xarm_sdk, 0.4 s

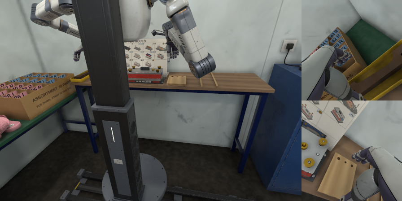R 393 -204 1005, 0 0 -100, 100 -8 0, 96, tips 15 -12 123, 21 104 125, 4 106 125, -12 107 122, -28 104 102. L 483 539 969, 0 11 -99, -12 -99 -11, 96, tips 15 11 123, 21 -105 124, 4 -105 126, -12 -105 122, -27 -99 105. Base. Camera -680 -310 1234, 87 21 -45, 21 -98 -5
right.set_servo_cartesian([393.3, -203.5, 1004.6, -179.9, -0.1, 85.2])
right.set_gripper_position(850)
right.move_thumb(14.8, -11.9, 122.9)
right.move_index(20.9, 103.9, 124.8)
right.move_middle(3.9, 105.9, 125.5)
right.move_ring(-12.3, 107.0, 121.8)
right.move_little(-28.2, 104.3, 102.2)
left.set_servo_cartesian([483.1, 538.7, 969.5, -173.9, 0.7, -6.7])
left.set_gripper_position(850)
left.move_thumb(14.8, 10.6, 123.4)
left.move_index(21.3, -105.0, 124.5)
left.move_middle(3.9, -104.9, 125.7)
left.move_ring(-12.3, -104.9, 122.3)
left.move_little(-27.1, -98.9, 105.1)
base.move(0.0, 0.0, 0.0)

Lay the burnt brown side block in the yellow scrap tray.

right.set_servo_cartesian([393.5, -203.6, 1004.7, -179.9, 0.0, 85.2])
right.move_thumb(14.9, -11.1, 123.3)
right.move_index(20.9, 105.0, 124.3)
right.move_middle(3.9, 106.1, 125.4)
right.move_ring(-12.2, 106.4, 121.8)
right.move_little(-27.6, 104.8, 101.7)
left.set_servo_cartesian([472.4, 533.2, 986.8, -174.0, 0.9, -6.7])
left.move_thumb(14.9, 11.2, 123.6)
left.move_index(21.2, -105.9, 124.3)
left.move_middle(4.0, -105.9, 125.6)
left.move_ring(-12.4, -106.6, 122.0)
left.move_little(-27.9, -104.6, 102.0)
base.move(0.0, -0.1, 0.0)
